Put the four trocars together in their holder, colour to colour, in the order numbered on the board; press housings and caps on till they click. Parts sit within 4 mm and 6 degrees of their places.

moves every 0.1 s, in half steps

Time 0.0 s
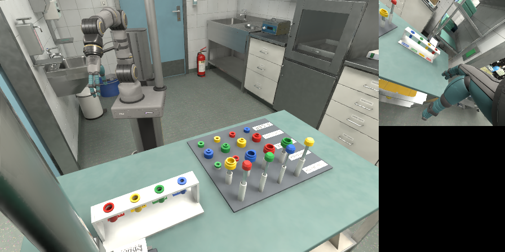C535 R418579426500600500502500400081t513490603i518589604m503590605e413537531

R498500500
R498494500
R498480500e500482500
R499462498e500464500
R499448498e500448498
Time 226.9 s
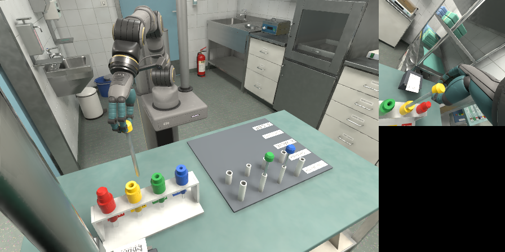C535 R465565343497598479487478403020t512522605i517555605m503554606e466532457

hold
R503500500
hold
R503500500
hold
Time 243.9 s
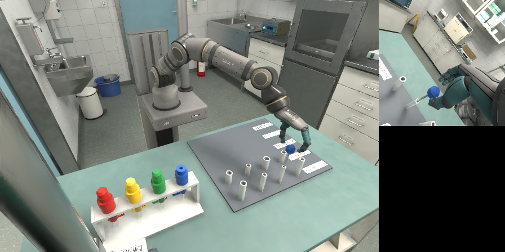C535 R577605367507599491559488420040t512513605i517565606m503565606e498551443

R498532499t500512500i500488500m500487500
R497516500t500511500i500488500m500489500
Rt500504500i500494500m500494500
Rt500500499i500498499m500499499
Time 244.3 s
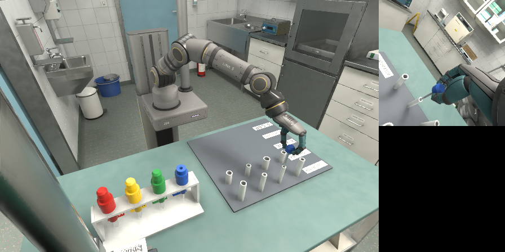C535 R577608367507599491559488420021t512521605i518555606m503555606e498551443

R498500499t501505498i500497498m501499498
Rt501510497i500495498m501498498
Rt501512497i500494498m500497499
R498486499t501510498
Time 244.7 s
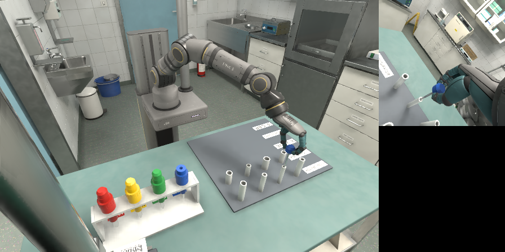C535 R577608367507599491559488420020t512523604i518555605m503555605e498551443

R498466499
R498434499
R498404499
R494382498
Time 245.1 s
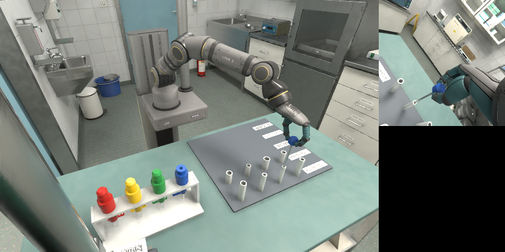C535 R577597367507599491559488420020t512523604i518555605m503555605e498550443

R484370498500502500500
R462378495500506500500
R428394491500512500500
R398414485500518500500
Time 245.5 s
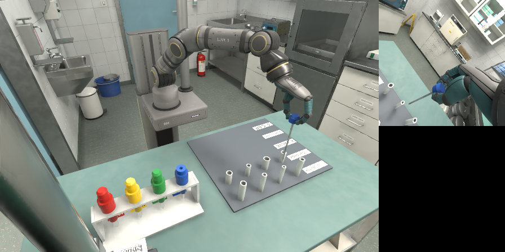C535 R570578366507599490556488418020t512523604i518555605m503555605e496547445

R378430482500522500500
R370442479500524500500
R367450480500524500500
R367454480500524500500
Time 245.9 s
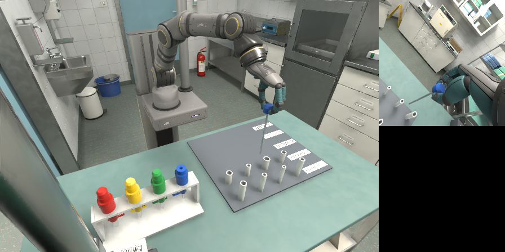C535 R549568363506599489545488411020t512523604i518555605m503555605e486539450

R366456481500526500500
R363458482499526502500
R363460482500528503500
R363464482502528501500
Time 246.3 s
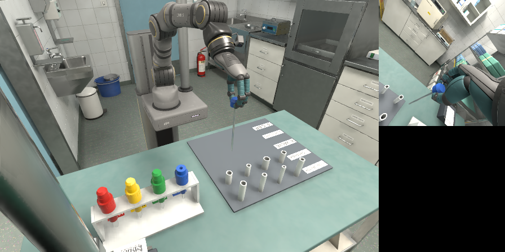C535 R526561360504599488531488406020t512523604i518555605m503555605e478533457

R362472484502530501500
R366486486500530500500
R370506489499530502500
R393526493500524500500
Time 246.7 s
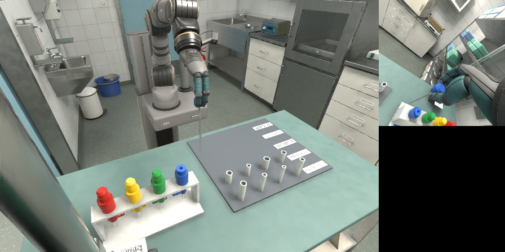C535 R504559358502599488514488402020t512523604i518555605m503555605e473530461

R423542495500518500500
R456540496500510500500
R480526498
hold
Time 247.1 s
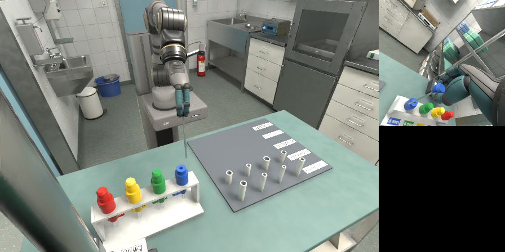C535 R496565357501599488508488401020t512523604i518555605m503555605e471529464

R498502499
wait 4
R501502498
hold
hold
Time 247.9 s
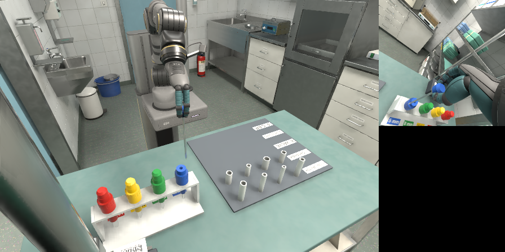C535 R497565357501599488508488401020t512523604i518555605m503555605e471529464

hold
hold
R488500482
R478502465
R474504460
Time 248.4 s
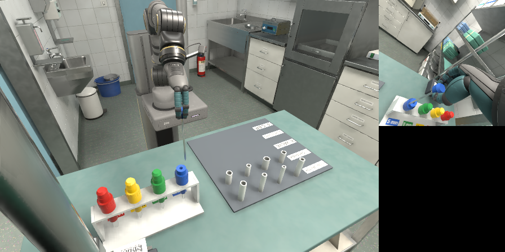C535 R495565355501599488508488401020t512523604i518555605m503555605e471530462

R479508468
R487512484
R495516494
R498522499
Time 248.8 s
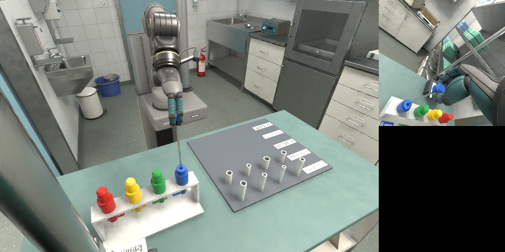C535 R493567351501599488508488401020t512523604i518555605m503555605e471531459

R500530500
R503546495503500502500
R506566492505500506500e497508483
R506592492
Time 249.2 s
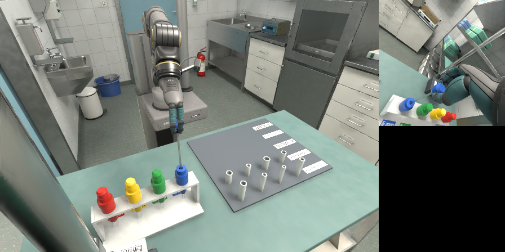C535 R493574351500599489509489401020t512523604i518555605m503555605e471532458

R503612495
R500626497
R500628500
R500610500
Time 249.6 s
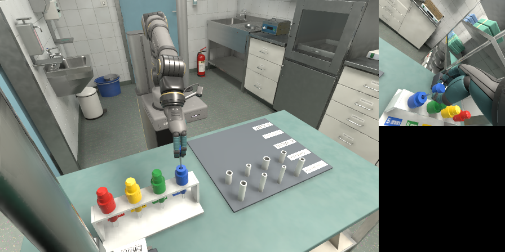C535 R494594350498599490509490401020t512523604i518555605m503555605e471533455

R499586502
R500550500
hold
R500506500
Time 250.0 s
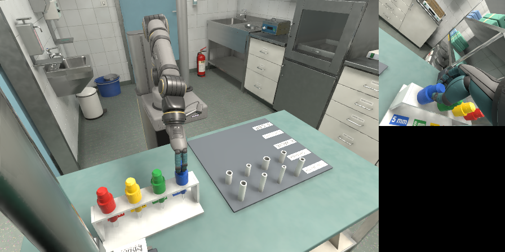C535 R494605350498599490509490401020t512523604i518555605m503555605e472535453

hold
hold
hold
Rt501505499i500497500m500498500
R498494499t500501500i500499500m500499500
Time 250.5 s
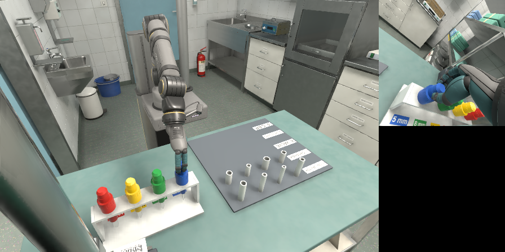C535 R494605350498599490509490401020t513523604i518555605m503555605e472535453

R498482499t500499500i500501500m500501500
R500470500t500498500i500502500m500502500
R500452500501504498500t500498500i500502500m500503500
R499442502501510498500t500497500i500503500m500503500
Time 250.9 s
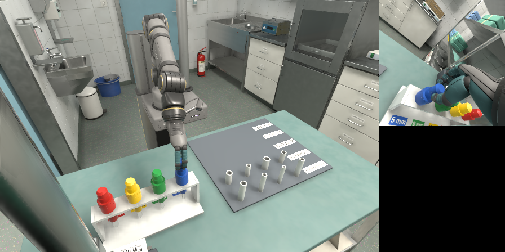C535 R494601351498599490508490401024t513520604i518557605m503557605e471534454

R495442504501522498500t500492500i500508500m500509500
R490448507500532500500t500487500i500514500m500514500
R482450515498540499500t500484500i500517500m500517500
R474448523498544499500t500485500i500516500m501515500
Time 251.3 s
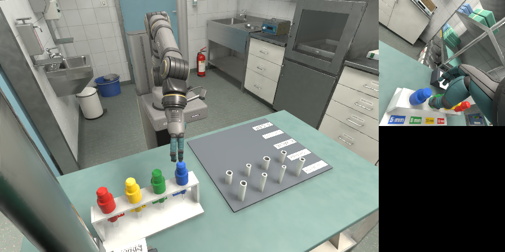C535 R492592352498600491493491401050t512508605i518571606m503571606e473533457

R463446535498546499500
R457450543500546500500
R451462551500546500500
R450478553500546500500m500501500
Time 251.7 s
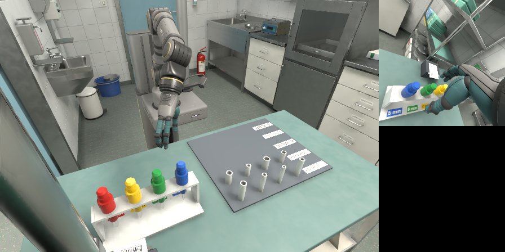C535 R486584358496599491467490406069t512499605i518580606m504580606e474530464

R453496553500544500500
R458512546500540500500
R470526535500532500500
R479532522500522500500
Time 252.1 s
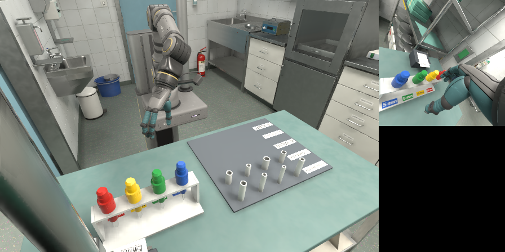C535 R479584367495599491446490417070t512498605i518580605m504580606e474528469

R490526510502512501500
hold
hold
hold
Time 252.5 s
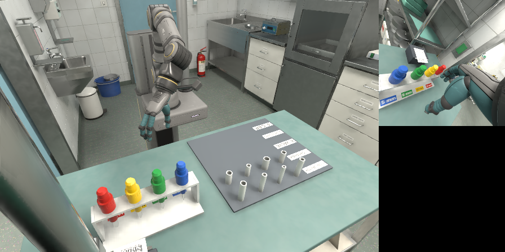C535 R477588368494599492442490420070t512498605i518580605m504580606e474528469

R500500500
hold
hold
hold
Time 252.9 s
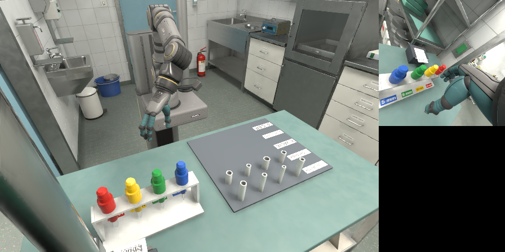C535 R477588368494599492442490419070t512498605i518580605m504580606e474528469

hold
hold
hold
hold
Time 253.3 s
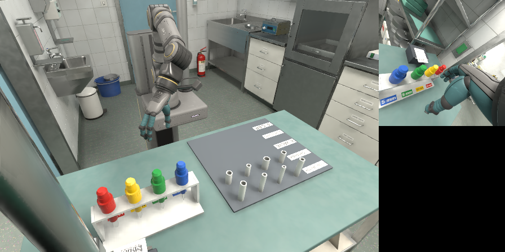C535 R477588368494599492442490419070t512498605i518580605m504580606e474528469

done
